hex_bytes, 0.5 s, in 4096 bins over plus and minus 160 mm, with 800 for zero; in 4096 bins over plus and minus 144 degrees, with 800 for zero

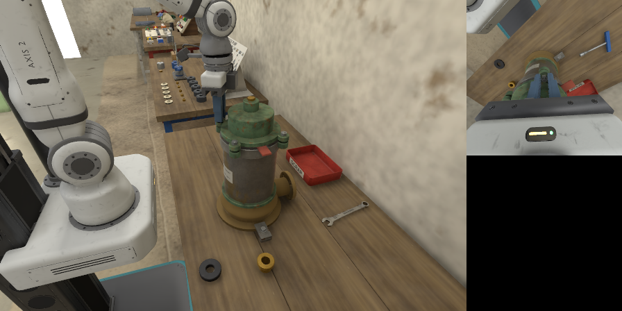R -39 289 591, -1 100 0, 25 0 97, 14. Base. Camera 582, -1 58 82, 100 2 0

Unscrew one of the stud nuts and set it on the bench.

8067F98028017FF690BD2800800800
